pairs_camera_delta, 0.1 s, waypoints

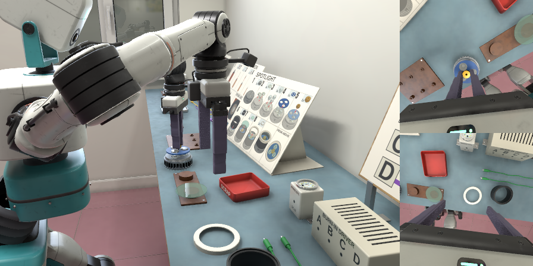R 25 46 736, 2 95 31, 19 30 -93, 128. L -74 34 1151, 3 95 31, -23 31 -92, 22. Base. Camera 1243, -2 -95 -31

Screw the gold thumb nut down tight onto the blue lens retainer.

R: position x=+1 y=+0 z=+0 rotation rx=-0.2 ry=-0.5 rz=-0.1 | L: position x=-1 y=+1 z=+0 rotation rx=+0.0 ry=+9.9 rz=+3.4 grip=+12 | base forward=+0 left=+0 turn_left=+0.0
